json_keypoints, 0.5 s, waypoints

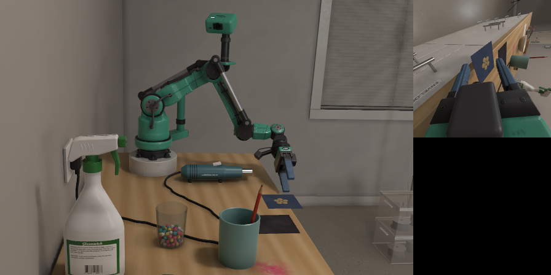R 397 122 33, 59 -58 -56, 39 -40 83, 49. Camera 956 -952 489, -60 75 -27, 78 63 4
{"arm": {"points": [325.8, 192.2, 99.8, 383.2, 136.3, 4.0, 410.2, 108.5, 61.5]}}

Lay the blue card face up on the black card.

{"arm": {"points": [344.1, 175.0, 81.8, 401.7, 117.6, -13.0, 428.4, 90.6, 45.0]}}
